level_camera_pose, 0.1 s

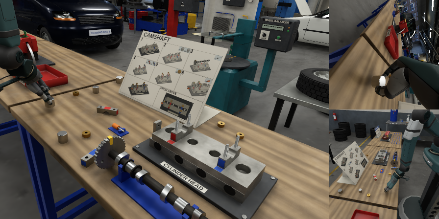R -400 383 786, 41 89 19, -42 0 91, 15, tips 15 25 124, 15 68 125, 6 44 69. Base. Camera 1279, 3 45 89, 100 -7 0
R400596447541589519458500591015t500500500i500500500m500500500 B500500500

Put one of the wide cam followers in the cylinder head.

R400588446541589519458500591001t502520494i503480494m500500498
